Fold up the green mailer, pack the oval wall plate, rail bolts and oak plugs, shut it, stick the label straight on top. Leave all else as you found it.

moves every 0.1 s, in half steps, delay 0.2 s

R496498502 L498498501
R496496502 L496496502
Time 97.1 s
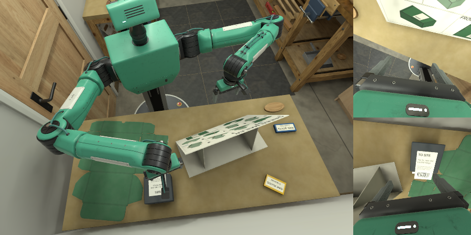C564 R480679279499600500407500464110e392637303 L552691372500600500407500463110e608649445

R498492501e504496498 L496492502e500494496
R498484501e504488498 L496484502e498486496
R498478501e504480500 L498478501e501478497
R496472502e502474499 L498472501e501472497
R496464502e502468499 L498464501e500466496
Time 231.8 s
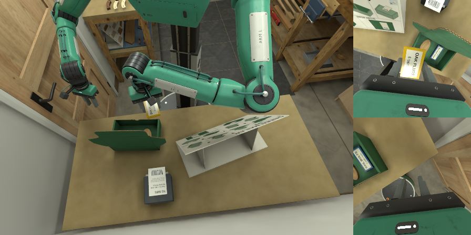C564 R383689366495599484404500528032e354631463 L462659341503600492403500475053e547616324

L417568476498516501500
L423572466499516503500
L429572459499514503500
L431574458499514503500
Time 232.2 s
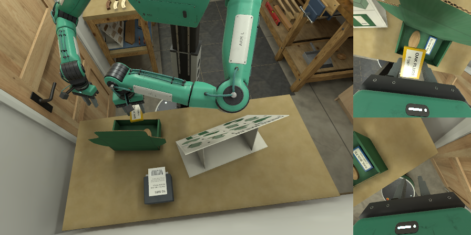C564 R383690366495599484404500528032e354631463 L441674338502600492401501488053e532619328

L430574457499516503500
L434568461499514503500
L459542476498508501500
L487516491
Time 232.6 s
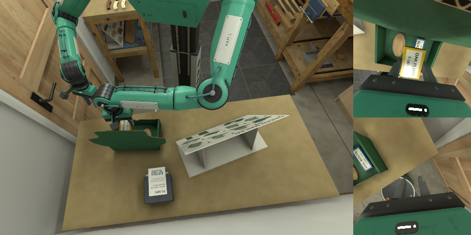C564 R383689366495599484404500528032e354631463 L428688330501600492400501498053e518622334

hold
hold
hold
hold
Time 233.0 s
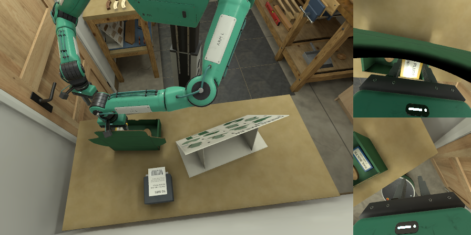C564 R383689366495599484404500528032e354631463 L424692328500600491400500500053e516622335

L500500500
hold
L503500501
hold
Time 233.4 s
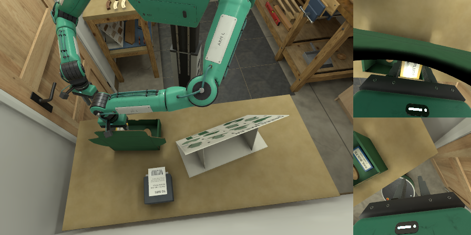C564 R383690366495599484404500528032e354631463 L424692328500600491400500500053e516622335

hold
hold
L504538507500502500500
L507578510
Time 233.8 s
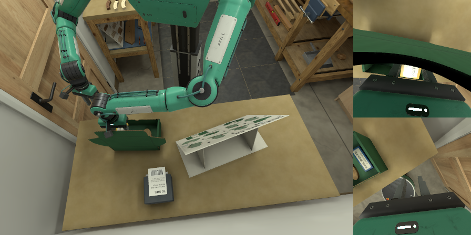C564 R383689366495599484404500528032e354631463 L424692328500600491400500500053e517622335

L506598508
L504590503
L502568504
L501542502499500503514
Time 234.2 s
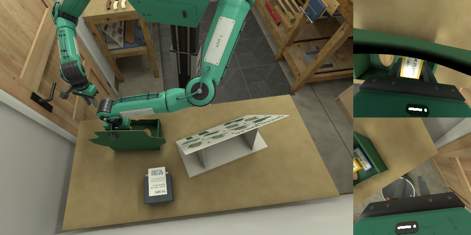C564 R383689366495599484404500528032e354631463 L425710329501600492400501501053e515629341

L501518502
L503504501500500500500
hold
L501498502
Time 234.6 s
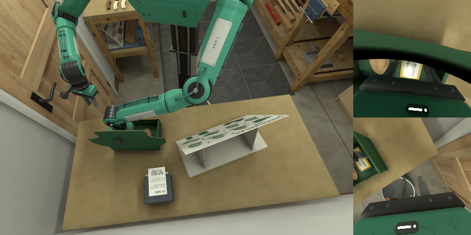C564 R383689366495599484404500528032e354631463 L425716329500600491400500501067e514632344

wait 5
L502498504
hold
hold
hold
L501464502e505484482
L501430502e514472469
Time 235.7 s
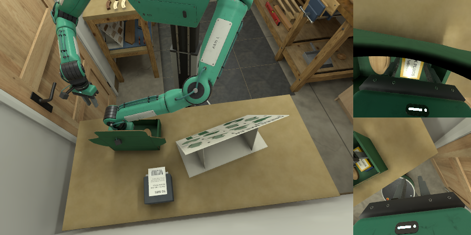C564 R383689366495599484404500528032e354631463 L425716329500600492400500501067e514632344

L502414499e515468466
L503416501e511470472
L501416502e508470476
L501422502e505470478
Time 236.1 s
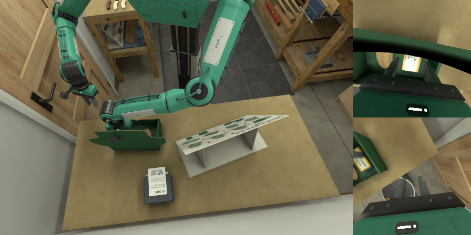C564 R383690366495599484404500528032e354631463 L425702329500600491400500501067e517626337

L501452502
L501482502
hold
hold
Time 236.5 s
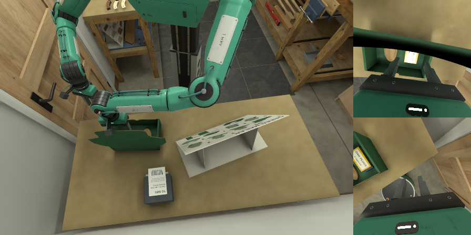C564 R383689366495599484404500528032e354631463 L425690329500600491400500501067e518622334

B499500501
B494495510
B484487527
B474478545
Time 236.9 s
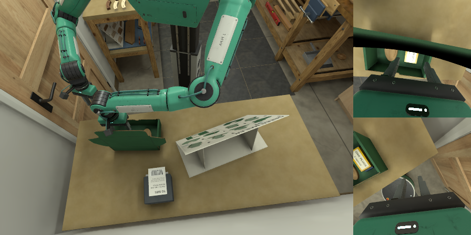C564 R383690365495599484404500527032e354631463 L426690329500600492400500500067e519622335

B467471557
B463467563
B464468562
B469472555
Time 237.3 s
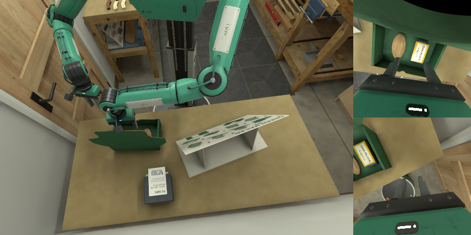C564 R389689365497598483401500515032e345631456 L436689334501600492401500487067e528622355

B478480540
B488490521
hold
hold
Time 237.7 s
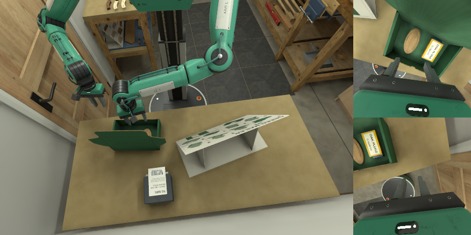C564 R393690364500598483400500501032e340631449 L444690341503600492404500473067e533622371

hold
hold
hold
hold
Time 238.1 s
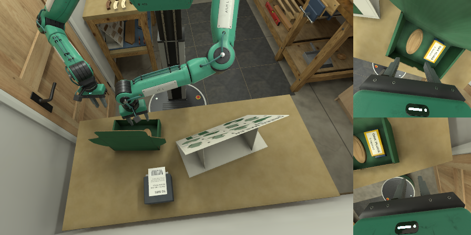C564 R394690364500599483400500500032e340631450 L445690341502600492404500473067e533622372

hold
hold
hold
hold
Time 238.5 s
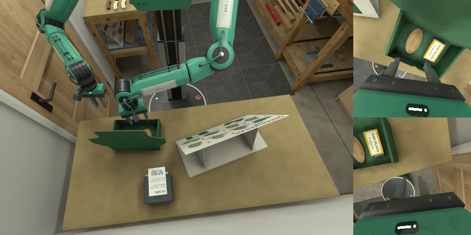C564 R394689364500599483400500501032e340631450 L445690341502600492404500473067e533622372

R524472477496480506508 L515480490494526505469
R547444450494460514500 L528462480488550508500
R559428435491450518500 L540454472486562512500
R559430435491448518500 L538456473487562511500e569464482
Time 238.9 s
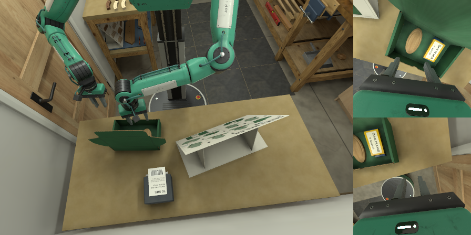C564 R398684359498598480401495487040e341632443 L447686339498599488401497490038e539620370

R556432437491448518500 L532454475487562511500e565462483
R555432440491450518500 L529454477486562512500e564464489
R557434439491450518500 L532458475486562512500
R559436435491450518500 L536460473485562510500
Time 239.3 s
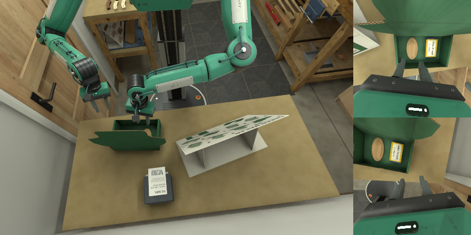C564 R408672347494596474412483456040e347633425 L454678333485597483405491530036e554612366

R562442432491450518500 L538466473487562509500
R563446429491450518500 L535468472487562511500
R565450428491448518500 L536472469486562512500
R567454427492448515500 L538476468486562512500
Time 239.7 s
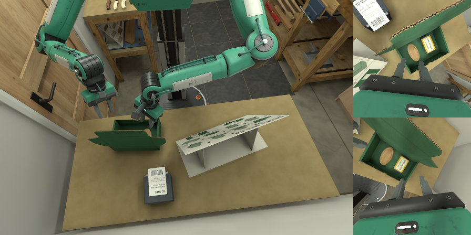C564 R422658330493593465440467427040e356630407 L461670326468593484433490573036e567607366

R568458426492448515500 L540482467486564512500
R569460424491450518500 L541486466486564512500
R569462424489450519500 L542490464486562512500
R563464429490452516500 L541494466487558509500e505500502
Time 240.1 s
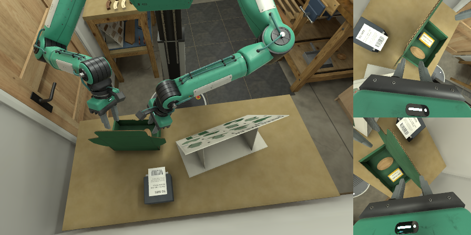C564 R434650316496591458471459414040e366624391 L468666320456589491468493594036e576605368

R540476458494470510500 L526498480490538507500e496500497
R514490487496488502500 L509498496
hold
L498498505499500498500
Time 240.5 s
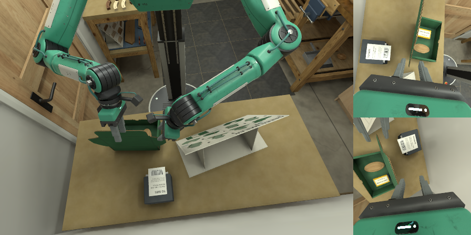C564 R445645303499588453499453412040e372619383 L475665313449586501501500600036e578604369

hold
hold
R503500501 L500500500
R503500501 L501500502
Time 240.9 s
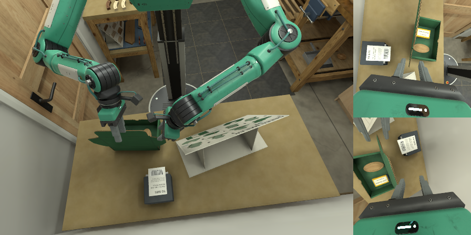C564 R444644304500588453499453412040e372619383 L475665314450586500501500600036e578604369

hold
hold
L499500503
hold
R500502500 L499514503
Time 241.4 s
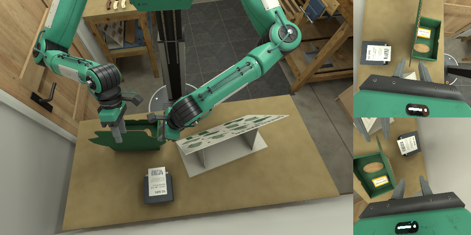C564 R445645303500588453499453412040e372619383 L475665313450586500501500600036e578604369

R500510496 L501540502
R502520495501500502500 L499564503
R500530496 L499576503
R499534498502500499500 L502570504
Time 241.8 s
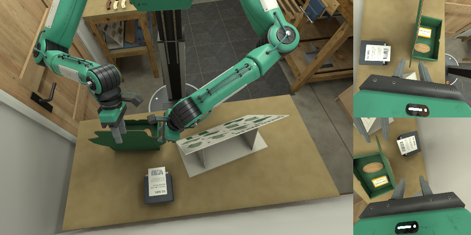C564 R445647302499588453499453412040e372620383 L475673313450586501501500600036e576608370

R499532503504500498500 L502556504
R501524506504500500500 L502534504499498498494
R501516511 L500516504
R501508511503500501500 L500506504500500500500
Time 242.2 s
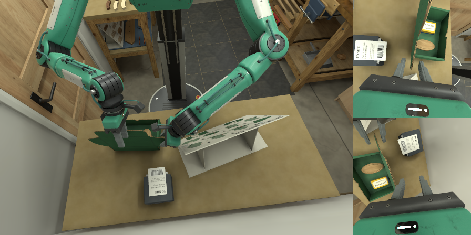C564 R444653302500589455499455411040e373622384 L475685313450586501501500600035e573614372

R501502506 L499502503
hold
hold
L501498502500500500470
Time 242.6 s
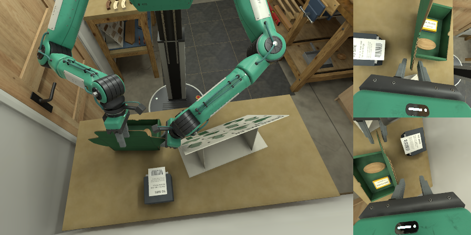C564 R444655303499590456499456410040e373622384 L475686313450587501501500600030e572615372

hold
hold
hold
hold
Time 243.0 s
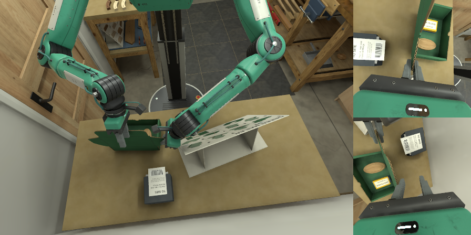C564 R444655303499590456499456410040e373622384 L475686313450587501501499600002e572615372

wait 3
R500498504 L500496504
hold
hold
R499498503
hold
R500498504502500499500
R500502518506500499500
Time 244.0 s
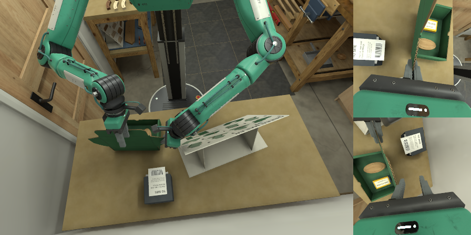C564 R444655303499590456499456410040e373622384 L475686313450587501501500600002e572615372

R501506533511500499500
R502510544516500501500
R499516547519500502500
R502526544521500501500
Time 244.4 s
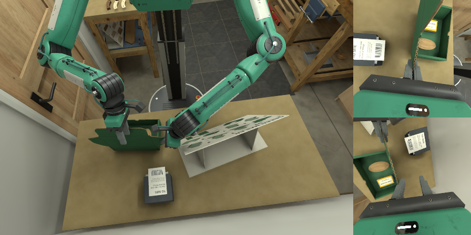C564 R444656308499593463499463407040e373623385 L475686313450587500501500600002e573615372

R501538538522500500500
R499548530524500499500
R499554521522500500500
R498556510514500502500
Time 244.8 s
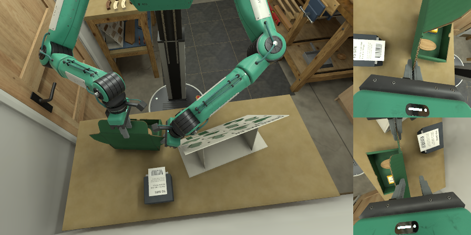C564 R445661315500597478499478403040e374624386 L474686314450587500501501600002e572615372

R497558504507500501500
R496558502
R497556504
R497556504
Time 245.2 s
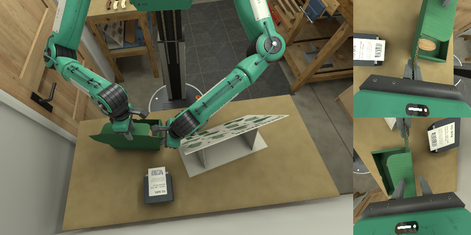C564 R445672316500599485499485401040e376627387 L474686313450587500501500600002e572615372

R498550501
R499532498
R502514499498498501500
R502484504
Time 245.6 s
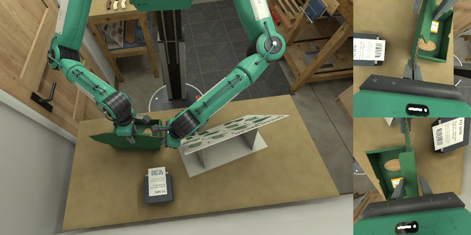C564 R444680316500599485499485401040e376630389 L475686313450587501501500600002e572615372

R501456506
R501432506
R497422504
R480418501
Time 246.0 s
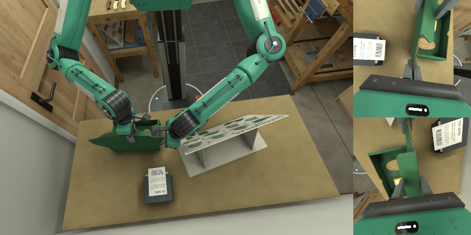C564 R444673317500599485500485401041e375628388 L475686313450587501501500600002e572615372

R457424499502500499500
R425450497504500500500
R400480496507500501500
R389498497507502501500
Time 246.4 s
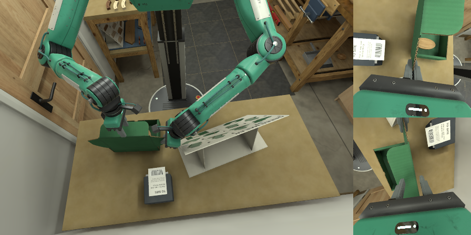C564 R436659316500599486500486401040e369622387 L475686313450587501501500600002e572615372

R386500496506502499500
R389500497505500497500
R394502497507498492500
R419514498509498469500
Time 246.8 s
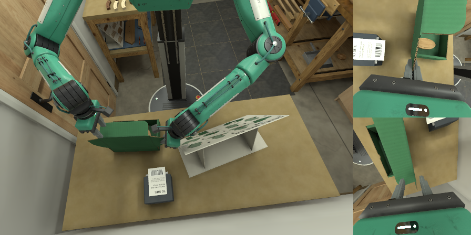C564 R410659315501600491499491400040e356618395 L475686313450587501501500600002e572615372

R448524499511498446496
R471528501510498435500
R489524501508498436500
R498514501504500458500 L502498504
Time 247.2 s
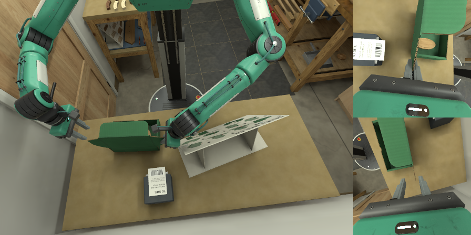C564 R399663315533594498499498400036e349619404 L474686313450587501501500600002e572615372

R501504502501500484500
hold
R504498505
hold
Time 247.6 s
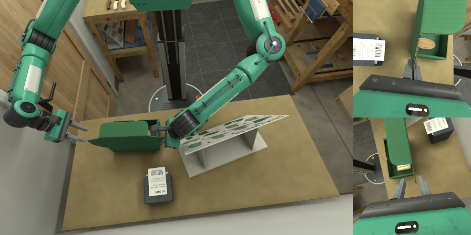C564 R399665314550587500499500400036e349622406 L474686313450587501501500600002e572615372

hold
hold
R504498503
hold
hold
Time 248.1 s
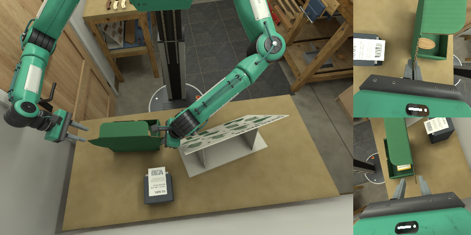C564 R399665314550587500499500400036e349622406 L474686313450587501501500600002e572615372

hold
R505530496500498500500
R505560488500494500500
R505578491
R501574497
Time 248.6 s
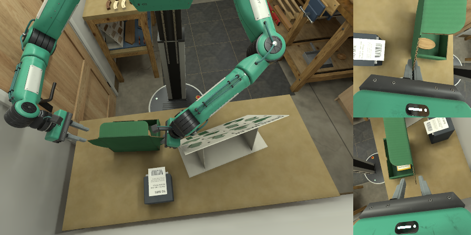C564 R400671313550587501501501400036e352624405 L474686314450587501501500600002e572615372

R500564504
R502544504498500501494
R502526504
R502512504
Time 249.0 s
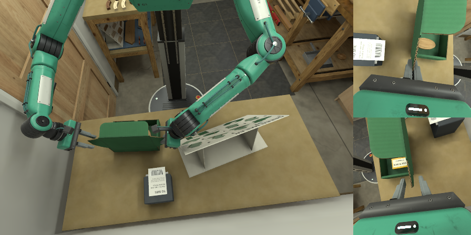C564 R400685312550587502502500400030e356628404 L474686313450587501500500600002e572615372

hold
hold
R501498502500500500470
hold
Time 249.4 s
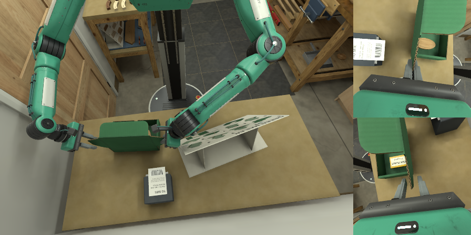C564 R400686312550587501502500400030e356628404 L474686313450587501501500600002e572615372

hold
hold
hold
hold
R502498513500524500500e486502518 L502498513498474501500e512496501
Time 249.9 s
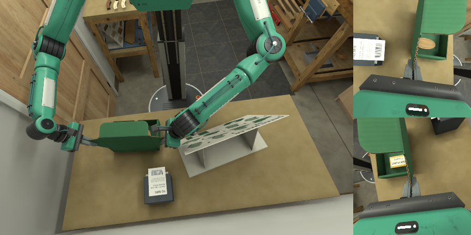C564 R400686312550587502502501400002e356628404 L474686313450587501501500600002e572615372

R503498521498548501500 L500498522498446501500e528500511
R506498530498566501500 L495496531498430501500e523528524
R508498534500574500500 L491496531501426502500e507544528
R513500531500580500500 L485500529501420502500e487548524
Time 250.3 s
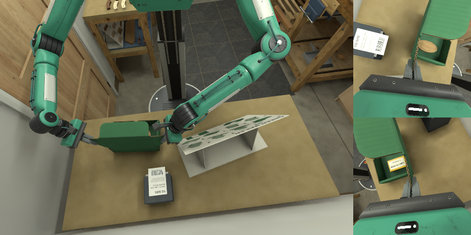C564 R400686315548587487473500404002e350629414 L474686317453587484470501595002e578616375

R518500527500584500500 L481500525501416502500e469552522
R521502525500586500500 L476500523500414500500
R525502523500584500500e529548532 L472500520500414500500
R528502522497582499500 L471502519498418501500
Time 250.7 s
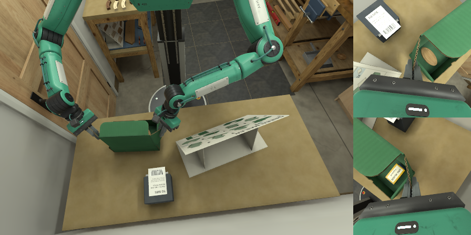C564 R404686321532587462423500436003e346632427 L471686322469586460421500561002e574627380

R529504519492576497500 L472504516495424503500
R529506517485566496500 L476506514487434504500e419540517
R524510517478556495500 L479510517479442503500e427536520
R517514521468540494500 L485516519470460503500e450534525
